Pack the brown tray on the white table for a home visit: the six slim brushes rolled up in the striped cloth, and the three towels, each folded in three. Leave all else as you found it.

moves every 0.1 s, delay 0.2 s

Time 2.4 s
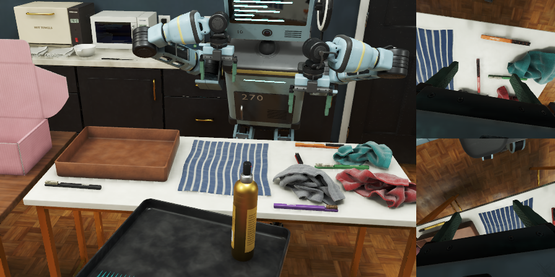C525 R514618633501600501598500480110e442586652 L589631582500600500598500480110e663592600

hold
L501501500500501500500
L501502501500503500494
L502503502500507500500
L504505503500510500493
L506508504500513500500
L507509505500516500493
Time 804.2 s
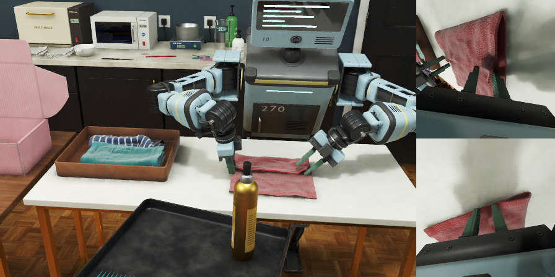C525 R524667546520596521511476596026e463622593 L579663544433574508565563458027e687625567

R500496497498500500500 L510498499
R500495497 L511498499
R500495497499500500500 L511498499
R500495496 L510496498
R499494496498500501503e501493499 L509494497
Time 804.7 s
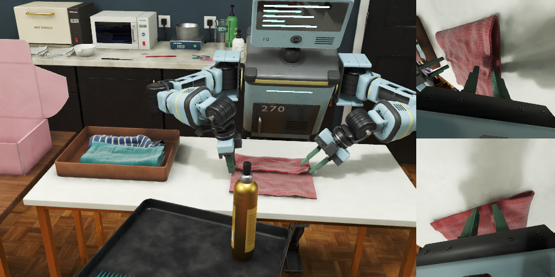C525 R524665544519597516512481598029e463621593 L583662543433574508565563458027e691625569

R499492494 L507490494
R499490493498500502500 L505486493
R499491492498500502500 L503485492499502499500e498490498
R499491492498500502500 L502487492499503498500
L501491494
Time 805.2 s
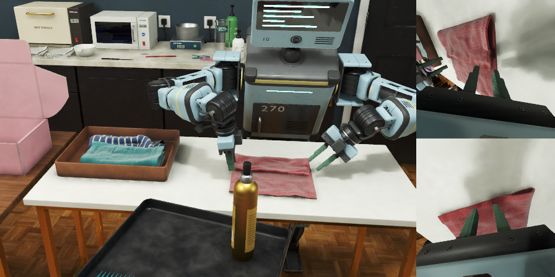C525 R523661541518597514512484598032e464618592 L587658541433574508565563458027e693624571

R500498498
hold
hold
R500499496499499502500 L498499495497505498500
R500498492499499503500 L496497489495510495500
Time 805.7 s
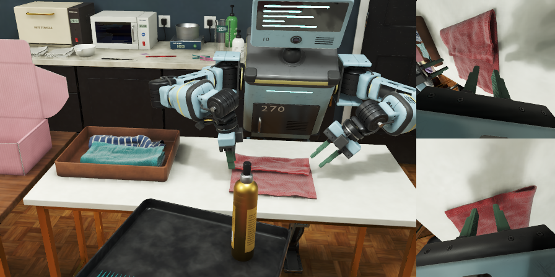C525 R523658539516598512512486598032e465616591 L588654539435575509565562456027e692621570

R500498490499500503500 L495498487494514493500
R500499489498500502500 L495499487494515492500
R500499489498500502500 L495500487494515492500
R500498489498500503500 L495500486493515492503
R500499489498500503500 L495500486493515492500
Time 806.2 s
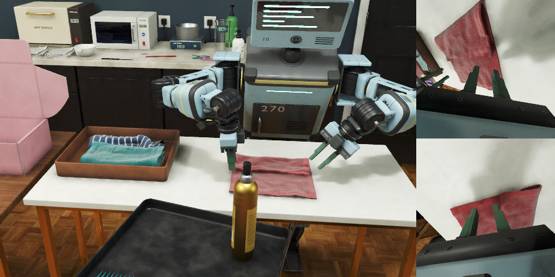C525 R523658535512599510512488599032e468615588 L586653534444582514560552439027e683619565

R500499490498500503500 L495500486493515493500
R500499490499500503500 L495500486494515493500e475489493
R501499489499500503500 L495500485494514492500
R500499489498500502500 L495499485493514492500
R500499490498499502500 L495499485493515492500
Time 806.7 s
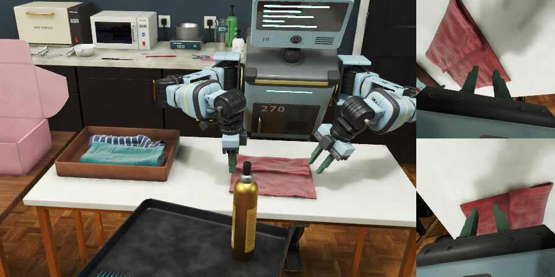C525 R523657529507600507512492599032e473614585 L583653526460590517545535418030e669615560

R500499490498500503500 L496499485493515492500
R501499489498500503500 L496500485493515492500
R500500490 L496502487494514493500
R500502491499500501500 L495504488494512494500
R500505492499500501500 L496506489495510494500
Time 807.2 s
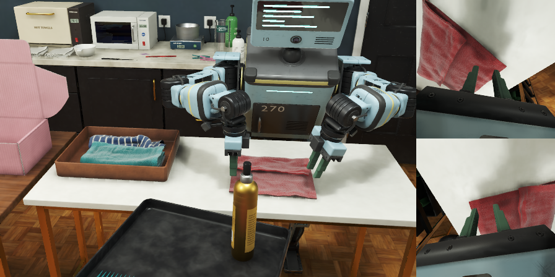C525 R523657523502600504512496599032e477613582 L581653518478597513524519405030e653610557

R500507492498500501500e504500497 L497508491495509495500
R500508493e503500498 L497510493496509496500
R500508493e503500499 L497511493496509496500
R500508493499500500500e504503497 L497511493496508495500
R500509493e503504499 L497511493496508495500
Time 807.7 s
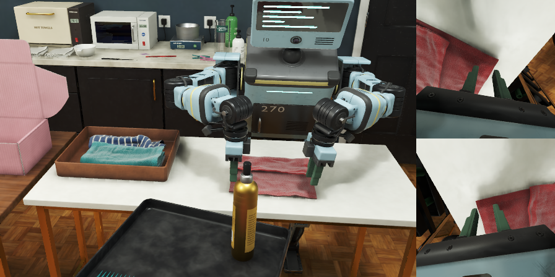C525 R523659519500600502512498599032e479613581 L578657513490599508506508401030e644610557

R500508493499500500500e504504497 L498510493497508496500
R500506494 L498508494497507497500
R500506496499500500500 L498509496497505497500
R500503497 L498504496498504498500
L499502498
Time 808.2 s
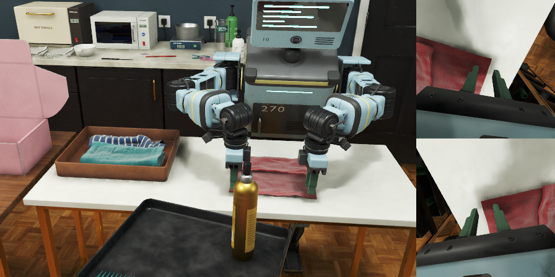C525 R523664515500600501512499599032e482615580 L577662509498600502492502400030e637612557

hold
hold
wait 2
R501501500 L500502500
R501503500 L501504501
R502506500 L502506501
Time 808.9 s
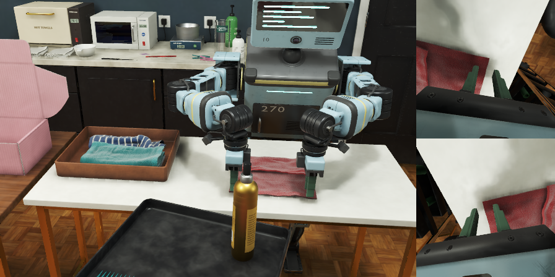C525 R523665515500600500512500599032e482615580 L576664508500600500488500401030e636612557

R502507500 L502506501
R503507501 L502507501
R502507501 L502507500
R501506500 L501506500
R500505500 L501505500
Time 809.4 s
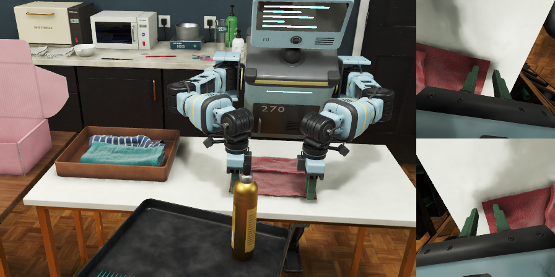C525 R524667515500600500512500599032e482617579 L577667509500600500488500401030e637613557

R500504500 L500504500
R500503501500500500494 L500503500500500500494e501498501
R500502502 L500503502
R500502503500500500494 L501503503499500500494
R500502503 L500503503
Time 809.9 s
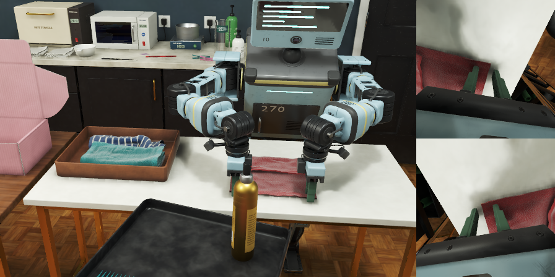C525 R524670515500600500512500599028e482618579 L577668509500600500488500401025e638614557

R500501502499500500494 L500502502499500500496
R500501502493500501500 L500502502494500500500
R500500502487500502495 L501501502487500501496
R500499503485500502500 L501500503484500502500
R500499503484500502497 L500500503484500502497
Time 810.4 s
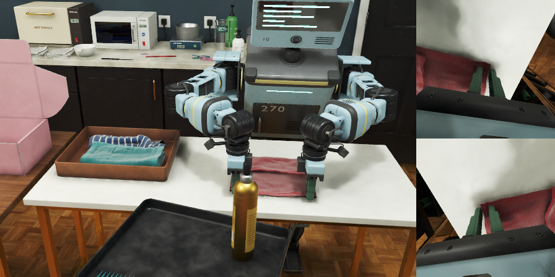C525 R525670516499600496512504599016e479618581 L578668510500600496488496401015e641613557

R500500503484500502500 L500501503485500501500
R500500503486500501497 L500501503486500501497e515493502
R500501503491500501500 L500501503490500501500
R499501502494500501500 L500502502494500501500
R500502501e495497504
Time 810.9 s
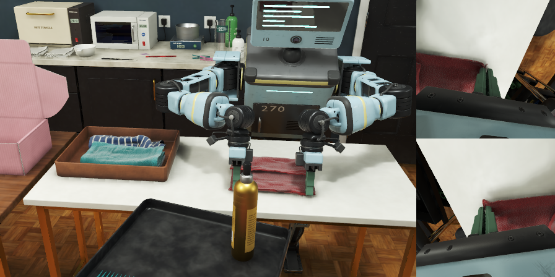C525 R525669518496595468511533594003e470618587 L578668512496595468489468406003e652610557

R500502501500500500497 L501502501499500500497
hold
R499502500
R499502500500500500504 L501502500501500500504
hold
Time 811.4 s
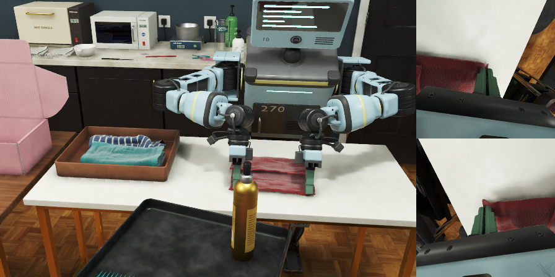C525 R525668519496593463511538592003e468617588 L578667512495592462489462408002e653609557

hold
L500503499500500499500
hold
L501502500
hold
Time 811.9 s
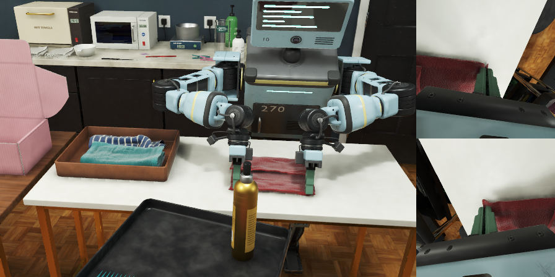C525 R525668519496592462511538592003e468618589 L578667512495593463489462408003e653609557

hold
R499500501 L501501501
R499498502 L501499502
R499495504 L501495503
R500491505 L501491505
R501488507 L501488507
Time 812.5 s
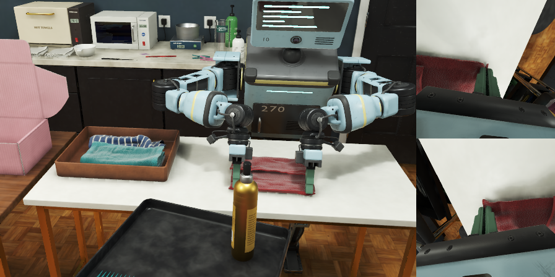C525 R525668519496593462511538592003e468617589 L578667513495593463489462408003e654609557

R501486508 L500486508
R500485509 L501485508
R500485510 L501485510
R501485511e498498502 L501485511e504488503
R502484513e498491503 L501484513
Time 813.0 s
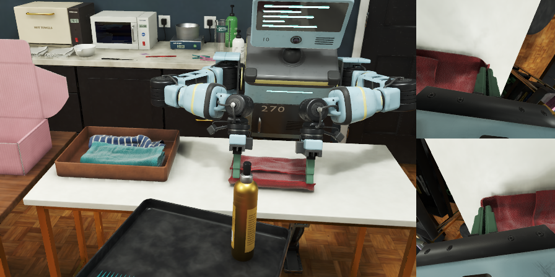C525 R525661523496593462511538592003e466615590 L578660517495593463489462408003e655606558

R502484515e496488505 L502484515
R502484517e495489506 L502485517
R502487518 L502486518
R501489518 L502487518
R502490519 L502489519
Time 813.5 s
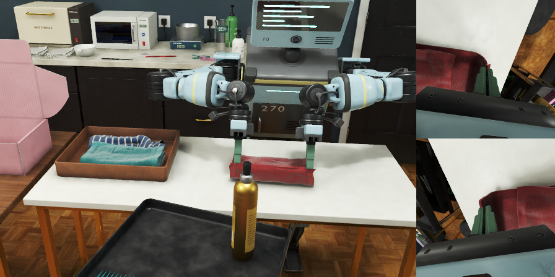C525 R526652531496592462511538592003e464610593 L580652525496593462489462408003e658599560

R503492521 L502492520
R502494522 L502495521501500500500
R502497521501500500500 L502497521
R502500521 L502499521
R503502521501501500500 L502501521501500500500e503495502
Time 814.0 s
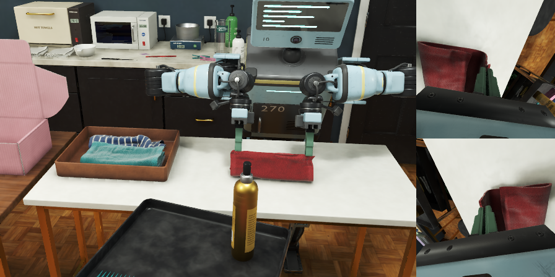C525 R527648542496593462511538592003e461608596 L581647536496593463489463408003e660596561

R503504521 L502504521
R502506520501500500500 L502506521501500500500
R502508519502500500500 L502509520502500500500
R502509519502500500500 L502509519
R502511518502500500500e497500503 L502511518502500500500
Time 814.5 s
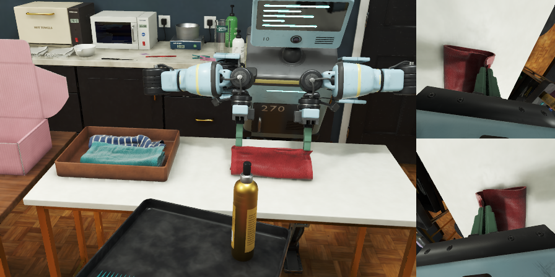C525 R529650553495593464511537592003e459608598 L582649547496593464489464407003e662595562

R502513517502500500500 L501512517
R502513515502500499500 L501513515502500499500
R501512514502500499500 L501512514502500499500e497501499
R501512511502500500500 L501512512502500500500
R501511509502500500500 L501511509502500500500
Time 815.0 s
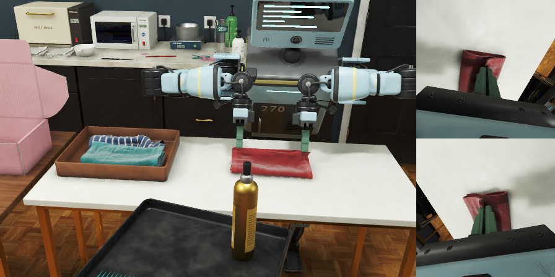C525 R530656563496594467512533594003e458610600 L583655556496594467489467406003e662597561

R501510507502500500500 L501511507502500500500
R501510506 L500510506502500500500
R501509505501500500500 L500508505
R500507504502500500500 L501507504501500500500
R500505503 L501506503
